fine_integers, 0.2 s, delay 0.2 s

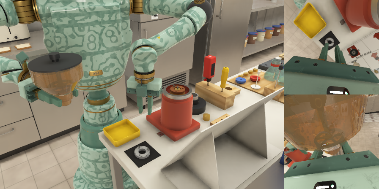R 517 -105 1080, 69 70 -18, 71 -70 0, 52. L 448 140 943, 2 -1 -100, 53 85 0, 22. Base. Camera 1086 -38 1374, -85 22 -49, 27 96 -3
51689,-10459,107976,-19337,-8103,-16148,5160,44846,13980,94251,8601,30016,-63,2208,0,0,0

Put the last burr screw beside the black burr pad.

51657,-10429,108031,-19341,-8105,-16159,4140,40504,21144,98732,2960,31181,-49,2208,-2,-3,-1
